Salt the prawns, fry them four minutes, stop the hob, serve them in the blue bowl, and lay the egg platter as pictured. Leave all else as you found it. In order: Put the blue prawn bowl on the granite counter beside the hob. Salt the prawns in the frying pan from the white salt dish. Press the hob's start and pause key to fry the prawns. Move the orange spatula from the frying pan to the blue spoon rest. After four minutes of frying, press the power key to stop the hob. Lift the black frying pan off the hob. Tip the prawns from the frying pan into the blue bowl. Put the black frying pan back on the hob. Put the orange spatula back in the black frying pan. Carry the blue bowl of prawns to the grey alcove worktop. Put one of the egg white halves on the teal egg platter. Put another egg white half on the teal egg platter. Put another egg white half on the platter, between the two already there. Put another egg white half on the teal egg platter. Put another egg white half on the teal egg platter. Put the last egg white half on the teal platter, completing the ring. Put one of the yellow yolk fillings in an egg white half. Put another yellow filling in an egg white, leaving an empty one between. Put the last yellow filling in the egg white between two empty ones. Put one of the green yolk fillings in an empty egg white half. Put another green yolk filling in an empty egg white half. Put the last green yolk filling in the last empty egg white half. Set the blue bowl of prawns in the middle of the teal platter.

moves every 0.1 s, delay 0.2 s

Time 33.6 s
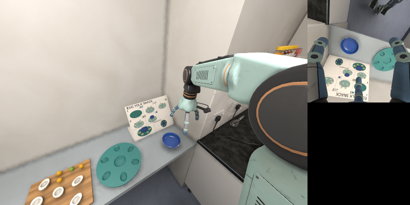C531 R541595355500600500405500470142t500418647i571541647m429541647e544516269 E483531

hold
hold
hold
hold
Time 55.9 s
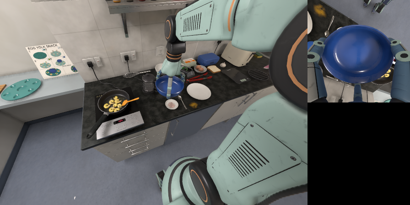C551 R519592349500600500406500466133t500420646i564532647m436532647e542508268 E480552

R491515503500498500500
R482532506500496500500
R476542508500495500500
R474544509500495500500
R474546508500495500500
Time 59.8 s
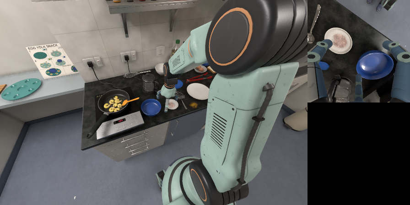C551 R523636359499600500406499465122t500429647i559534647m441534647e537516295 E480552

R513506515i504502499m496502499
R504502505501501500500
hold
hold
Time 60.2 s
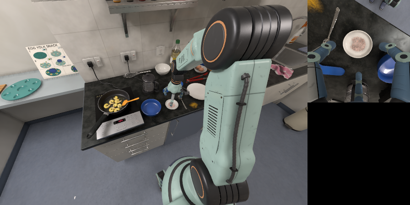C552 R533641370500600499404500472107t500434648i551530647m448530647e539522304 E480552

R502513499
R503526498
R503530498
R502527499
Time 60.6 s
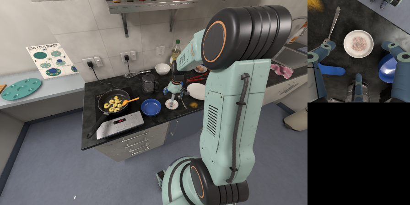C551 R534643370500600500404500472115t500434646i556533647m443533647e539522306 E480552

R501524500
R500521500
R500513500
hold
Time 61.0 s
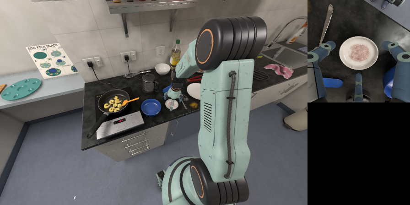C551 R534654369500600500404500472115t500434646i557533647m443533647e539527312 E480552

hold
Rt500508500i495497500m505498500
Rt500514500i490494500m510494500
Rt500512500i490494500m510494500
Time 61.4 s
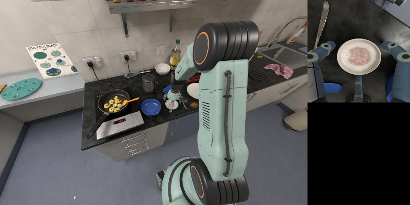C551 R535658369500600500404500472115t500434646i557533647m443533647e539529314 E480552

Ri490494500m510494500
Rt500492500i499500500m501500500
Rt500497501i493496500m507497500
Rt500505500i486492499m514493499
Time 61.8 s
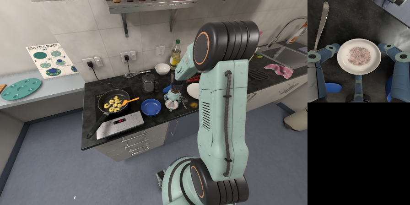C551 R535658369500600500404500472095t500445647i548528647m452528647e539529314 E480552

Rt500512500i481489498m519490498
hold
hold
Rt500511500i484492498m515491498
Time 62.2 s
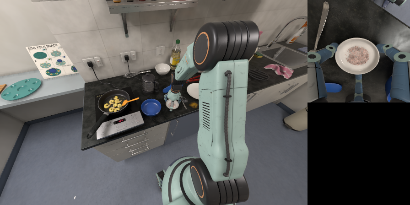C551 R534658369500600500404500472092t500442647i545525647m454526647e539529314 E480552

hold
hold
R500482500
R500463500
R500452499
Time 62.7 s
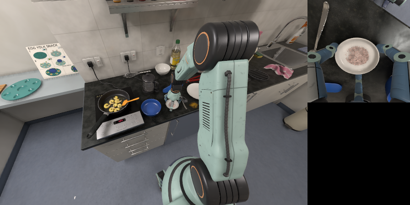C551 R535658369500600500404500472092t500442647i545525647m454526647e539529314 E480552

R500449499i486491498
R500448500499502500500
R500447500499504501500
R500446501498506501500
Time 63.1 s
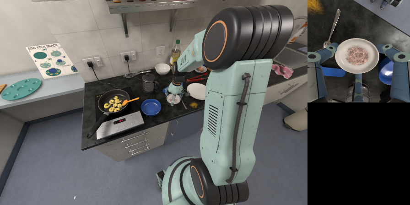C551 R535639369500600501404500472091t500442647i544526647m455526646e540520303 E480552

R499448500498507501500
R492450499498507501500
R484453498498508502500
R470463496497510502500
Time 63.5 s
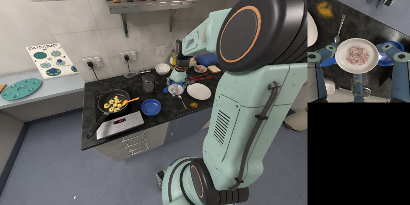C551 R534619369499600499402499479091t500442647i545525647m455526646e541515292 E480552

R458476494497511503500i486490498m514491499
R451488494498511503500
R448496494498510502500
R447499493497509502500
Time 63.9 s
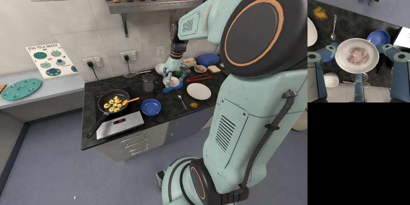C551 R522600367495600496400495495091t500442647i545525647m455526646e539513288 E480552

R448500493497509503500
R449501493498510503500
R448500493498510503500
R448500493498509503500
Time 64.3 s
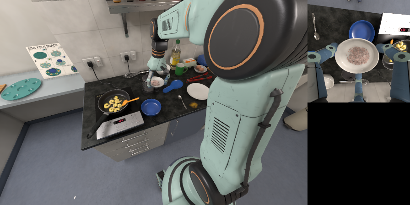C551 R499598364492600494401493510091t500442647i545525647m455525647e533514290 E480552

R448500493498509503500
R448501492498510503500
R448501493498510503500
R449500493498509503500
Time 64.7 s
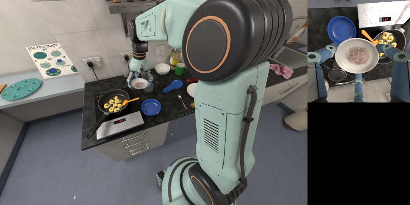C551 R476598361488599492404491525091t500442647i545525647m455525647e526517293 E480552

R448500493498509503500
R448500493498510503500i486490498m513490498
R447500492498510503500
R449502493498510503500
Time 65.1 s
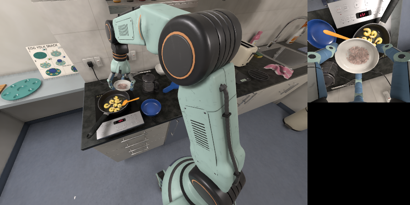C551 R453598358484598491409489539091t500442647i545525647m455525647e516522296 E480552

R449506493498511503500
R457518494498513504500
R467529495498514504500
R482533498498512503500
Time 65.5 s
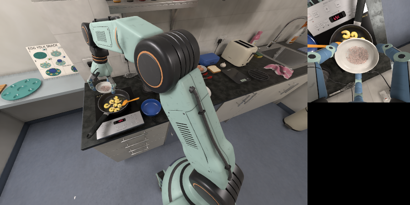C551 R430600355480598491417488554091t500442647i545524647m455525647e504530300 E480552

R495531500498510503500
R502519501
R502506501
hold
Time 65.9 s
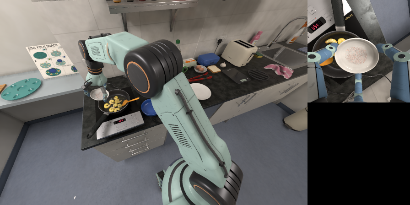C551 R420613354475596492429487569091t500442647i545524647m455525647e499535301 E480552

hold
hold
hold
R503500500498500507500
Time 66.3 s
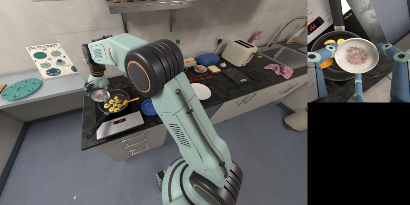C551 R421614354474596493430486570091t500442647i545524647m455525647e499535301 E480552

R505501501495500514500
R507501502495500517500
R507501503495500517500
R506501502495500517500
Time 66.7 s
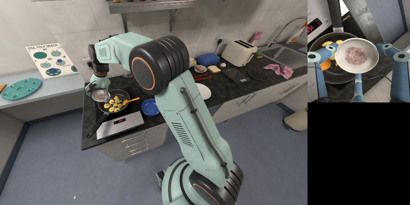C551 R421615354464593489431481570091t500441647i545524647m455525647e503532302 E480552

R506501502495500517500
R506501502495500517500t500512500i487490498
R505501502495500517500
R504501502495500516500
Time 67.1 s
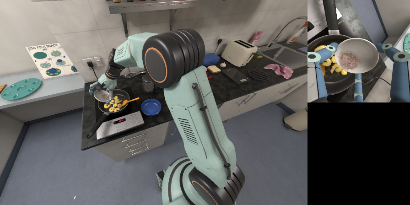C551 R423615354441579483438470572091t500441647i545524647m455525647e510530303 E480552

R503500501496500514500
R503500501496500513500
R502500501497500512500
R501499501497500511500
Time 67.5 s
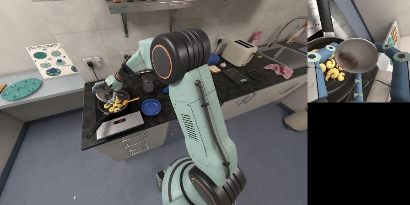C552 R424615355424562478446461575091t500441647i545524647m455525647e513531307 E480552

R500498500497499510500
R501499500497499511500
R501500500496500511500
R500499499497500510500
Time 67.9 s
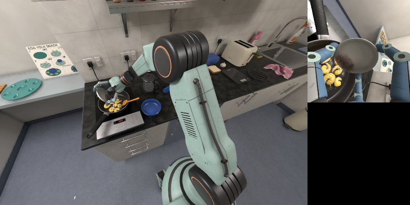C551 R424614355415547476453456577091t500441647i545524647m455525647e514533311 E480552

R500499500497500511500
R500500500496500512500
R501500500496500512500i487489498m513490498
R501500500496500513500
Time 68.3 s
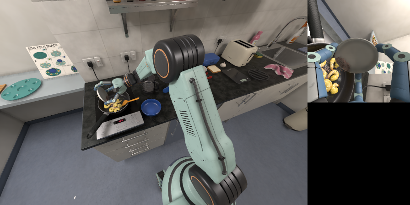C551 R424613355409531474461452579091t500441647i545524647m455525647e514537315 E480552

R501500500496500514500
R501501500496500513500
R501501500496500513500
R501500500497500513500
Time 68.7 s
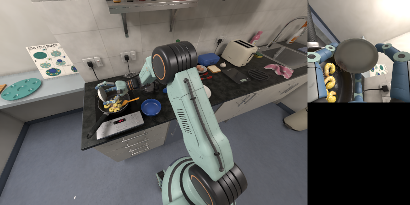C551 R424612355405511473471450582091t500441647i545523647m455524647e513542319 E480552

R501500500497500512500
R501500500498499507500
R501501500499500503500
hold
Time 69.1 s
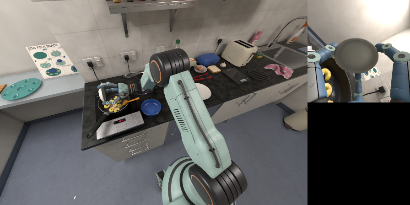C551 R425612355404492473480450584091t500441647i545523647m455524647e511549324 E480552

hold
hold
hold
R499495500502499493500
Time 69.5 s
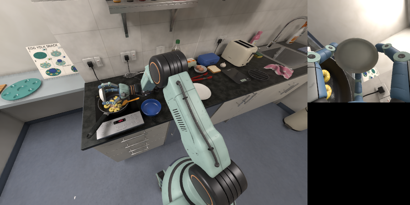C551 R425612355404489473482450585091t500441647i545523647m455524647e510551325 E480552

R498490499504499485500
R498488499505500482500
R499489499505500482500
R500490500505500482500
